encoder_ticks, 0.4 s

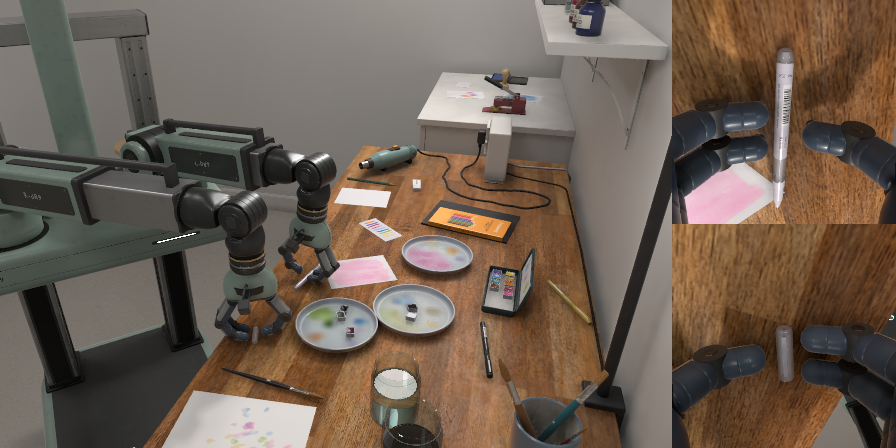R joints -37 94 179 0 -94 152, 525 194 7, 0 0 -100, -42 -91 0, 20, tips 0 -20 129, 12 18 130, -12 18 130. L joints 28 95 7 0 -103 4, 399 356 9, -11 -7 -99, -84 -53 13, 20, tips 0 20 129, 12 -17 130, -12 -17 130. Torso joints 452. Camera 1268 -38 639, -78 42 -47, 48 88 -1
1622,3115,179,2048,983,3778,20,0,-20,129,12,18,130,-12,18,130,2369,3133,7,2052,881,2094,20,0,20,129,12,-17,130,-12,-17,130,452

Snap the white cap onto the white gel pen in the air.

1621,3112,178,2048,987,3779,21,0,-20,130,12,18,131,-12,18,131,2372,3128,7,2052,887,2091,21,0,19,130,12,-18,131,-12,-18,131,452
